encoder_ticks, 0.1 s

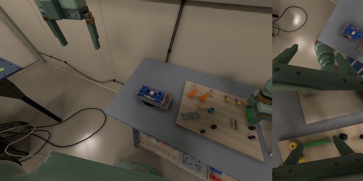R joints 94 65 -105 79 105 -92 151, 492 -527 40, -7 -25 -97, -97 26 0, 86. L joints 145 50 -112 104 161 -120 92, 444 259 358, 0 0 -100, 0 -100 0, 110. Torso joints 286. Base. Camera 162 14 514, 61 12 -78, 19 -98 0
3112,2786,856,2945,3248,998,3761,86,3695,2614,779,3230,3885,681,3090,110,286,0,0,2048

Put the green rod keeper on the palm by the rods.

3112,2786,856,2944,3248,997,3757,52,3695,2614,779,3230,3885,681,3090,110,286,0,0,2048
